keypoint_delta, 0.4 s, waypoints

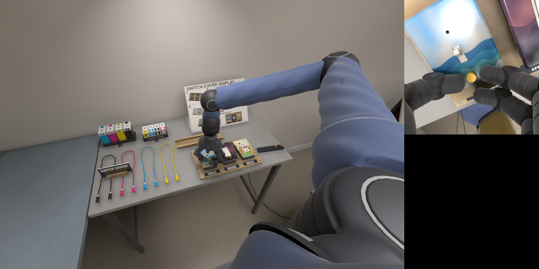R 34 716 554, -1 100 0, 97 1 -25, 13, tips 0 -20 159, 15 18 161, -15 13 158. Base. Head -32 43. Camera 1637, 0 69 73, 100 0 0

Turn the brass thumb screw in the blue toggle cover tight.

R506500502498500473500500526t500500500i500499500m500503501 B500500500
